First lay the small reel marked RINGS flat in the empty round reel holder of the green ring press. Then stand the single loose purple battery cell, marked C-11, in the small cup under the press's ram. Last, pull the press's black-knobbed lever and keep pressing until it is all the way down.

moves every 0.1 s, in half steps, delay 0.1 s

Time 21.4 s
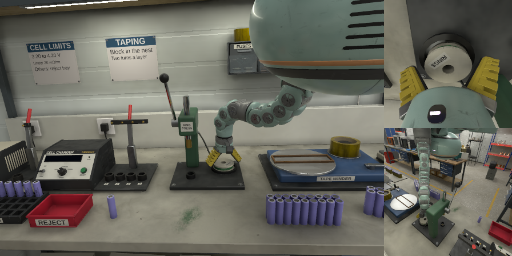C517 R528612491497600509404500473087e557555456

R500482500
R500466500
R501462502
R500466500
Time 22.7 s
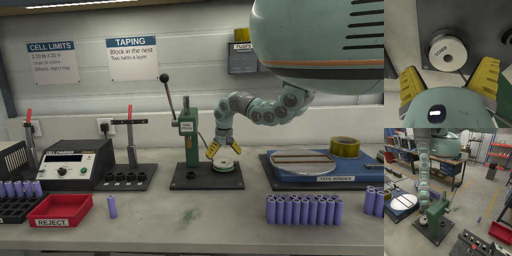C517 R526603489495599511405499470087e558553453

R457500415512478514461
R448498402513476515500
R447498400513478515500e512510430
R437488407514476517500
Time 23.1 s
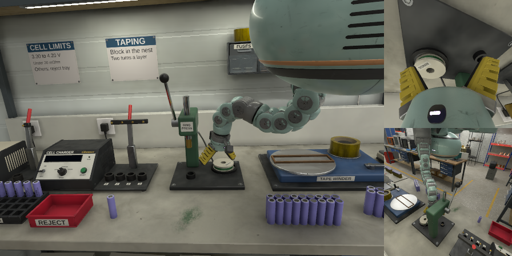C517 R519603474485597517410494457085e560556441

R435484411516476516500
R428476419515476518500
R426472423515474518500
R424466427514474517500
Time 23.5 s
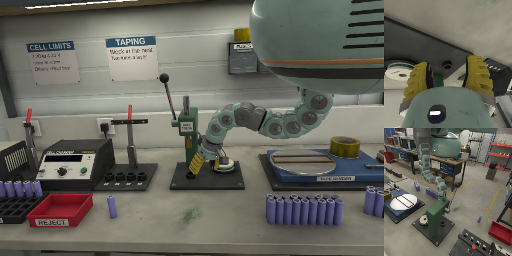C517 R503598452467591525422488439052e559556427

R420462429514474517500
R418460436515474518500
R419458440517476517500
R415452445515476518500
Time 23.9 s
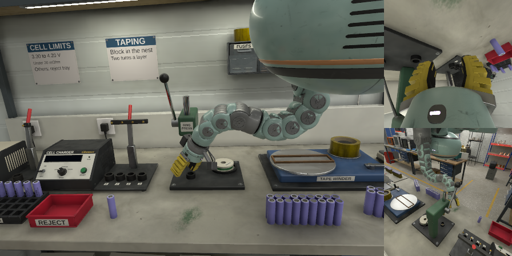C517 R488591439453584526435487425049e553554421

R413448449515474518500
R414446458517472517500
R411440465515472518500
R413436478515472518500
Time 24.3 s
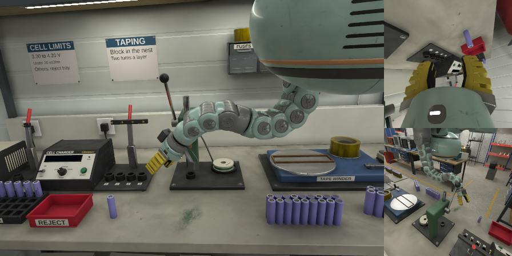C517 R470581428438574526451490413049e543551417

R417434490515472518500
R417428500517472520500
R420434505517474517500
R434446497513478515500
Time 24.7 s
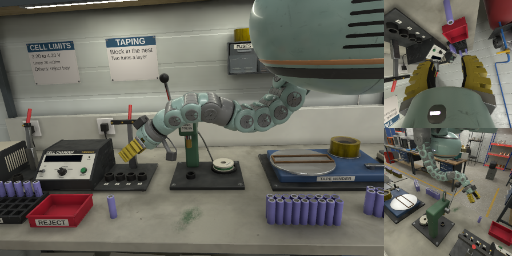C517 R451567424424562520471495404049e531545417

R455468492510484510500
R478486493
R494496502
hold
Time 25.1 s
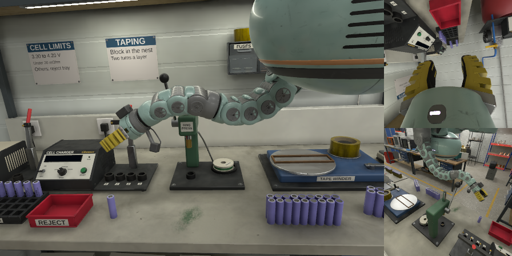C517 R441558422417554515483500401049e525540418

hold
hold
hold
R500504500
R500512500e499512506
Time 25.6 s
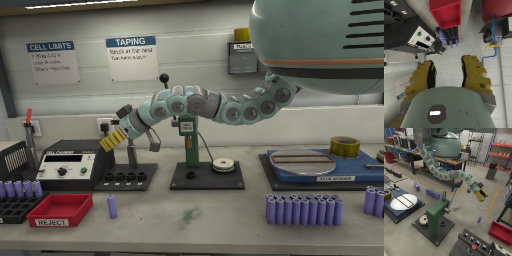C517 R441558423417554515483500401049e525540419

R500524500e499526506
R500536500e500538503
R500546500e500544500
R500556500e503550500
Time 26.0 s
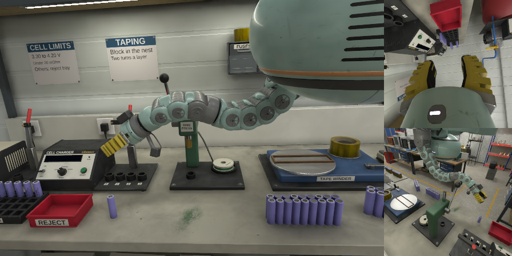C517 R441563423417554515483500401049e525545419

R500556500e503550500
R500548500e502546499
R500540500e502542499
R500540500e501542502
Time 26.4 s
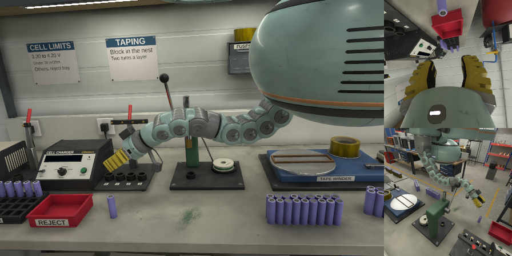C517 R441575423417554515483500401049e525555419

R500542500e501544502
R500546500e500546500
R500544500e500546500
R500546500e500546500
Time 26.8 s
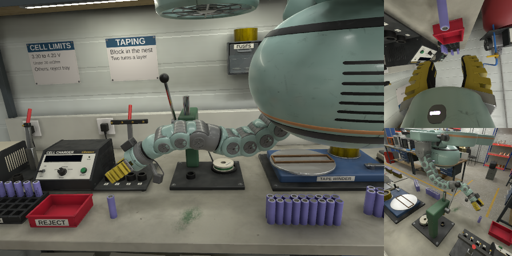C517 R441585423417554515483500401049e525567419

R500546500e502546499
R500546500e500544500
R500540500e500542500
R500532500e500540500
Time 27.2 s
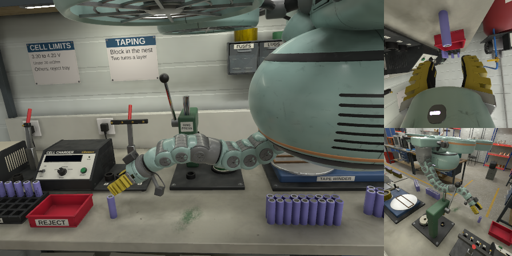C517 R441595423417554515483500401049e525576419

R500520500e498530501
R500508500e500512500
hold
hold
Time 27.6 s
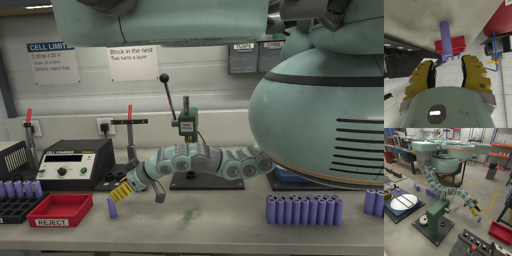C517 R441598423417554515483500401049e525580419

hold
R500502500
R497506500
R488520501
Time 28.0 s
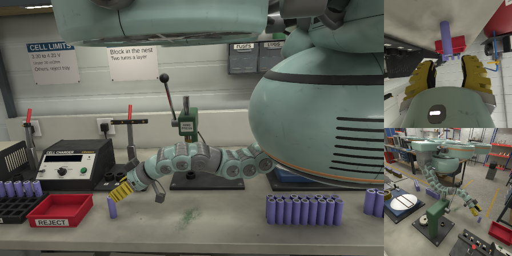C517 R441598423417554515483500401049e524580419

R478538503
R470550506
R467552509
R472540505
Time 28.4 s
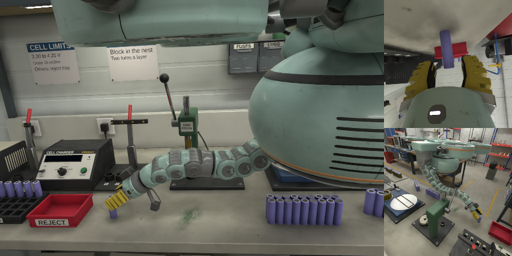C517 R436607423417554515483500402049e521580419

R478522503
R488512501
hold
hold
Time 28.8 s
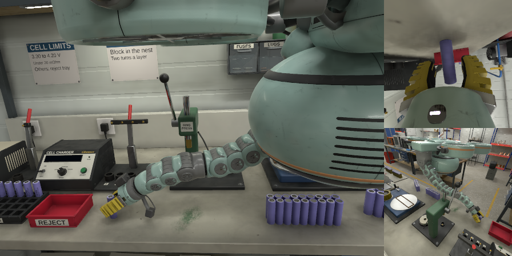C517 R432611424417554515483500401049e516578419

R500500500500500500460
R500500500500500500460
R500500500500500500460
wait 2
R500500500500500500460
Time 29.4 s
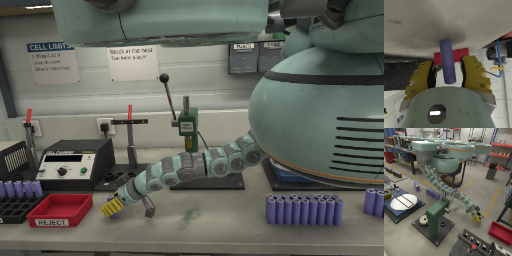C517 R432611424417554515483500401039e516578419

R499500498500500500465
hold
R500500500
hold
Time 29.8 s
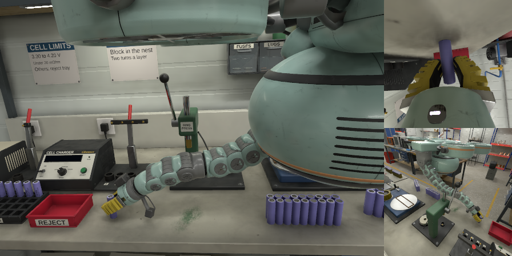C517 R432611424417554515483500401020e516578419

hold
hold
hold
R500490500
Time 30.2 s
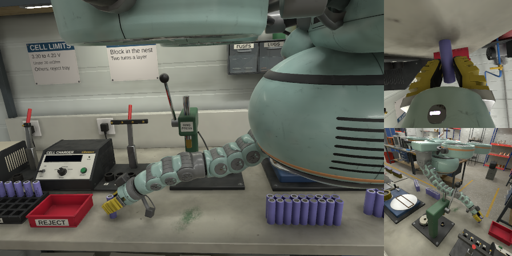C517 R432611424417554515483500401018e517578419

R500480500
R497472500
R498474501
hold
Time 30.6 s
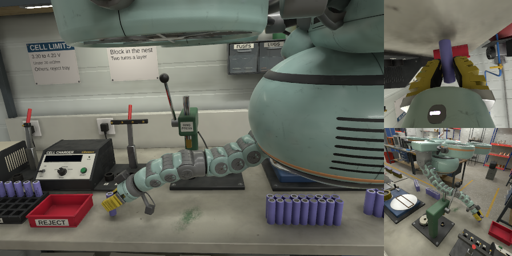C517 R432608424417554515483500401018e517577419

R500496500
hold
hold
hold
R500492500e500492500
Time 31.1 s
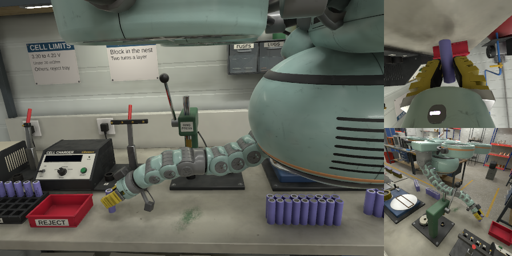C517 R432606424417554515483500401018e517577419

R500476500e503478500
R500460500e502464499
R500450500e502456499
R500450500e500456503
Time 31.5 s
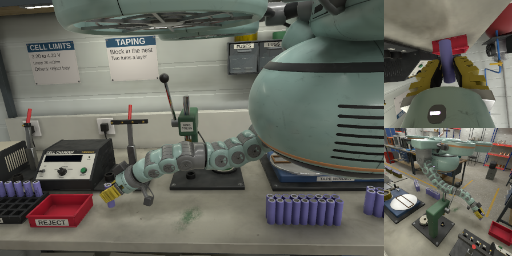C517 R432598424417554514483500401018e517570419

R498456501e500450500
R500464500
hold
R500492500
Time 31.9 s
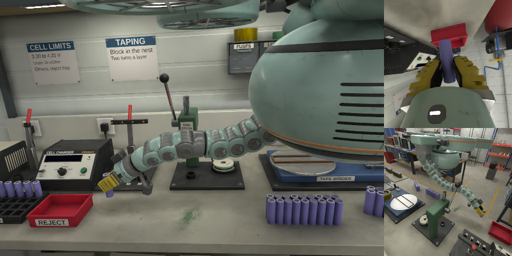C517 R432591424417554515483500402018e517564420

hold
hold
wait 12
R501500502
R510502510500508500500
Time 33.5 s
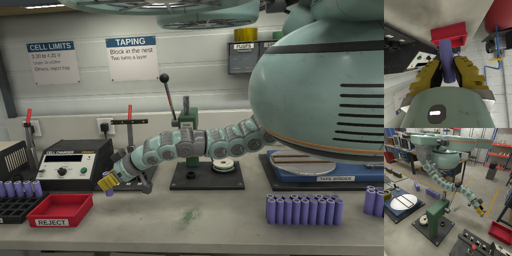C517 R432591424417554515483500402018e517564420

R519504523500516500500
R519506541500526500500
R500500500500500500500
hold
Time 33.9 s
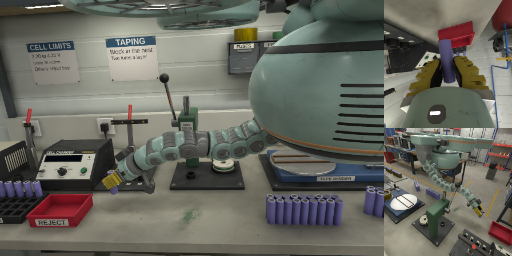C517 R435592430420554524471500404018e518565421

hold
hold
hold
R502500503
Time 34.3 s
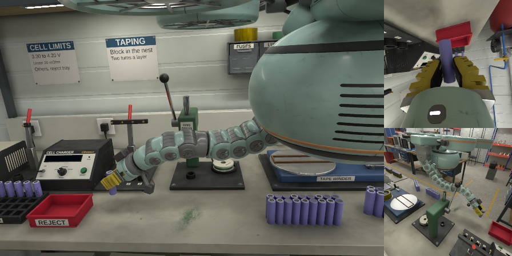C517 R434591426418554519477500403018e518565420

R513504515500502500500
R529508534500506500500
R542512556500512500500
R548512571500518500500
